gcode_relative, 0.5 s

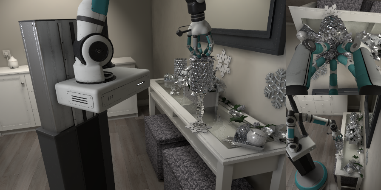R 301 460 396, 9 17 -98, 8 98 18, 27, tips 0 -27 146, 23 -5 145, 10 15 143, -11 16 143, -31 -3 146. Camera 626 -556 558, -52 79 -33, 84 53 -5

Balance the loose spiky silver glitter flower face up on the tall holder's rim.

G91 G1 X0.0 Y0.0 Z0.0 A0.0 B0.0 C0.0 S80.8
M100 (thumb) 0.0 -28.8 3.3
M100 (index) 27.5 -9.1 4.2
M100 (middle) 17.7 23.7 4.3
M100 (ring) -16.4 22.9 4.2
M100 (little) -27.6 -8.8 3.8
